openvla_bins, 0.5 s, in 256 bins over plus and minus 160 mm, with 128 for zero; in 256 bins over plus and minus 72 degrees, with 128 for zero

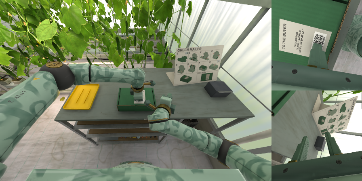R 192 48 522, 49 -35 79, 0 -91 -41, 40. L 22 58 593, 8 59 80, 1 81 -59, 0. Base. Head 0 49. Camera 575, 0 -66 -75

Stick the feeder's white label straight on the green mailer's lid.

128 128 128 128 128 128 93 121 116 112 128 128 128 93 128 128 128 128 128
